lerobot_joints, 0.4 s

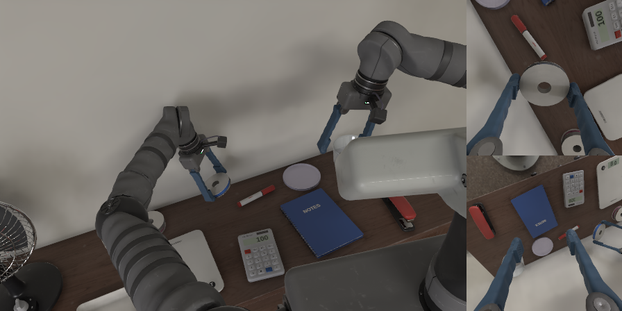R joints 93 37 -74 105 -119 112 -146, 513 -87 1103, 10 25 -96, -1 97 25, 82. L joints 79 32 -78 58 -120 101 -125, 678 234 912, 1 -25 -97, -88 46 -13, 89. Camera -139 200 1677, 77 -3 -64, -16 -98 -14
{"right_j1.pos": 93.2, "right_j2.pos": 36.7, "right_j3.pos": -73.5, "right_j4.pos": 105.1, "right_j5.pos": -119.0, "right_j6.pos": 111.5, "right_j7.pos": -146.1, "right_grip.pos": 66, "left_j1.pos": 78.6, "left_j2.pos": 32.0, "left_j3.pos": -77.6, "left_j4.pos": 58.3, "left_j5.pos": -120.0, "left_j6.pos": 100.9, "left_j7.pos": -125.2, "left_grip.pos": 72}

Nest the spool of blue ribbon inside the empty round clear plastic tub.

{"right_j1.pos": 85.1, "right_j2.pos": 34.8, "right_j3.pos": -68.2, "right_j4.pos": 96.3, "right_j5.pos": -120.7, "right_j6.pos": 99.9, "right_j7.pos": -146.2, "right_grip.pos": 54, "left_j1.pos": 75.5, "left_j2.pos": 26.3, "left_j3.pos": -67.5, "left_j4.pos": 56.6, "left_j5.pos": -110.0, "left_j6.pos": 97.9, "left_j7.pos": -118.8, "left_grip.pos": 63}
